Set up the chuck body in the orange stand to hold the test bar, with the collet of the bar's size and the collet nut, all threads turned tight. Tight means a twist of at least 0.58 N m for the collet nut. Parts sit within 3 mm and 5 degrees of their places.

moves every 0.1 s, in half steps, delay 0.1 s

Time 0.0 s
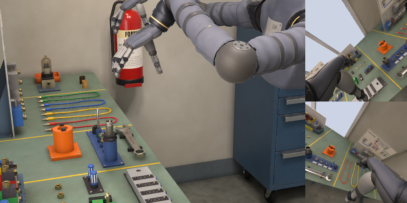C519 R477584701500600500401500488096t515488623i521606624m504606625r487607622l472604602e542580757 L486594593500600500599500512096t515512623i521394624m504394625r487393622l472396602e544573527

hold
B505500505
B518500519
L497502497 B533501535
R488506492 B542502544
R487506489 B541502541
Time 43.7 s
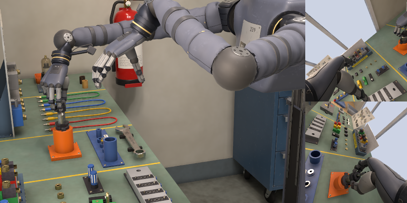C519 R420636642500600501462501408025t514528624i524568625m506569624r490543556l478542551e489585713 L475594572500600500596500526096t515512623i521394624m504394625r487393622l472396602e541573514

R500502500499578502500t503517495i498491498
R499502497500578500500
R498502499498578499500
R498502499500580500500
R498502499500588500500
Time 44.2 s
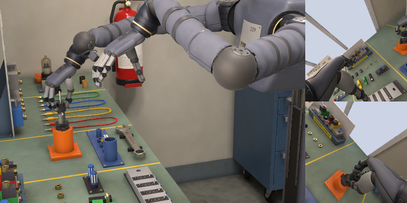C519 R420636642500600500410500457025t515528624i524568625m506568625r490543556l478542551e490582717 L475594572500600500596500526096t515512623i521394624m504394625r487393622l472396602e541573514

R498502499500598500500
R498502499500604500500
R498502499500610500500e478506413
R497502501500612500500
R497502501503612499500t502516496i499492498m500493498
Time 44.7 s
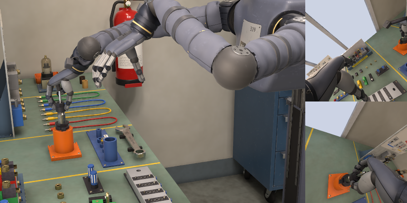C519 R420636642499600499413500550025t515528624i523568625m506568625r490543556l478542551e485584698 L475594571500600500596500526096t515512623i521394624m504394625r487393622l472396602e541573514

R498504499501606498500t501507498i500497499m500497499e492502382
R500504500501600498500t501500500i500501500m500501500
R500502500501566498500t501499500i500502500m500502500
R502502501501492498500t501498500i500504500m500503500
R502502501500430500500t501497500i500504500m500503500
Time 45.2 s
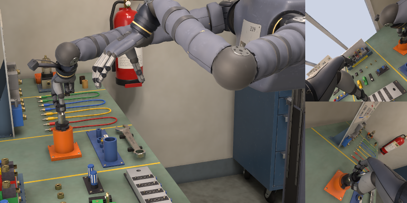C519 R419636641500600500456500590030t514526624i524570625m506571625r490543556l478542551e485584679 L474595571500600500596500526096t515512623i521394624m504394625r487393622l472396602e541573514

R501502503500400500500i500502500m500502500e500496611
R501500503500392500500t500497500i500501500r500499502l500499502
R502498501501390498500r500498504l501498502
R503500499501388498500l501498502e520492599
R501500498498388499500t500499500i500501500r500499504l501498503
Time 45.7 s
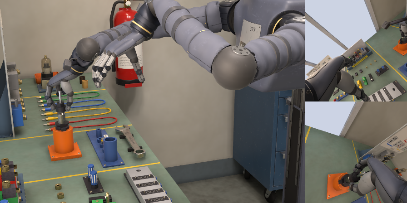C519 R420636642500600501401500513036t515522624i524572625m506573625r490541560l479540553e487583707 L474594571500600500596500526096t515512623i521394624m504394625r487393622l472396602e541573514

R500498500498390499500r500499505l500500505e520486568
R500498500498404499500r500499505l500500504
R498496499498418499500t500499500r500500502
R498498499498422499500t500504500i500496500m500495500r500500502l500500503
R498498499498424499500
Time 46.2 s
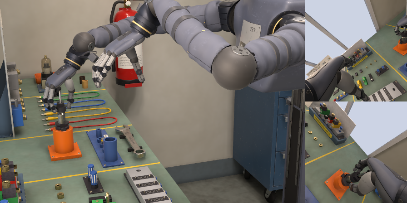C519 R420636642500600501427501432035t515522624i524572625m506572625r490540565l478539558e491582717 L474594571500600500596500526096t515512623i521394624m504394625r487393622l472396602e541573514

R500500500498426499500i500496500m500495500
R500500500498424499500t500503500i500496500m500496500
R500500500500418500500t500498500m500501500
R500500500502414501500t500499500i500501500m500499499
R500500500499458502500t500508498i499498499m500496498r500500499l501500499e488490460
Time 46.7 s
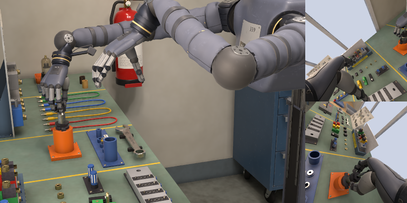C519 R420636642500600501491501400030t515523624i524568625m506569625r490540566l478539560e487586704 L474594572500600500596500526096t515512623i521394624m504394625r487393622l472396602e541573514

R500498500499528502500t501516496i499494498m500492497r500500497l501500497
R501498503500572500500t502520495i499492498m500491497
R501498503500582500500t502515497i499494499m500493498r500500497l501500497
R500498500499578502500t502515496i499493498m499491497r500500497l501500497
R501500498499574502500t502516496i499491498m499490497r500500497
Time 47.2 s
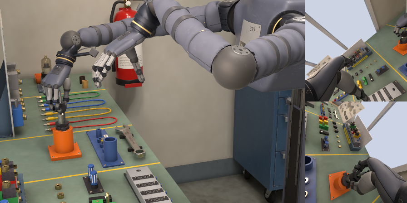C519 R420636642500600501443501418025t515527624i524567625m506567625r490540562l479539556e490582716 L474594572500600500596500526096t515512623i521394624m504394625r487393622l472396602e541573514

R501498498499574502500t502518495i499490498m500489497r500500497l500500498
R501498498500576500500m500490497r500500497l500500498
R500500500500580500500l500500498
R501500498500590500500
R501500498500600500500r500501498l500501499
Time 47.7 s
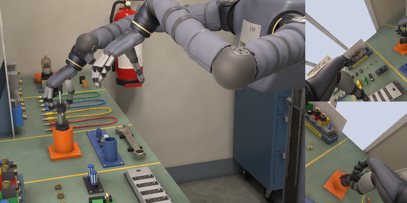C519 R420636642500600500402500478025t515526624i524566625m506566625r490540558l479539553e489580714 L474594572500600500596500526096t515512623i521394624m504394625r487393622l472396602e541573514

R500500500500606500500
R500500500500610500500
R498500499500612500500r499501499l500501499
R500500500501612498500t502514496i499494498m500493497e487504384
R500500500501606498500t501505499i500498499m500497499r500501500
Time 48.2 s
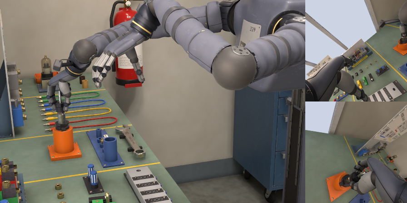C519 R419636642500600499430500571025t514526624i524566625m506566625r490541556l478541551e484583690 L475594572500600500596500526096t515512623i521394624m504394625r487393622l472396602e541573514

R500498500503598499500t500499500i500501500m500501500r501499501l500499501
R503500499501542498500t501498500i500503500m500502500 L500500500
R503500499501464498500t501498500i500504500m500503500
R501500503500414500500t501496500i500504500m500503500e495492599
R503500503500396500500t500497500i500504500m500505499r500499502l500500503
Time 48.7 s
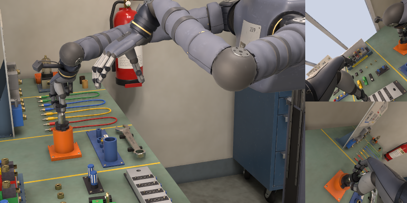C519 R419636642499600501436499576033t514522624i524570625m506570625r491540557l478540552e484582687 L474594571500600500596500526096t515512623i521394624m504394625r487393622l472396602e541573514

R504502501499390497500m500504500r499501505
R503502499499388497500i499502500m500502500r499500505e517492604
R501500498500390500500r500499503l500500502
R502498501500392500500r500499503
R502500501498398499500l501500502e516488554
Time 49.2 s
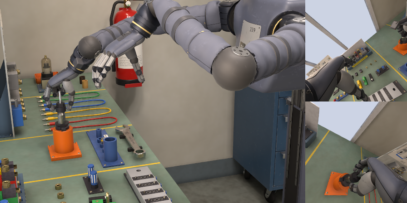C519 R420636642500600501401500484038t514521624i524573625m506574625r490539563l478540556e489581713 L474594571500600500596500526096t515512623i521394624m504394625r487393622l472396602e541573514

R500500500498412499500r500501503l501499503
R498498499498424499500
R498498499498426499500t501504500i500496500m500495500l500499502
R497498501498426499500l500500501
R497500501500426500500t500504500m500495500
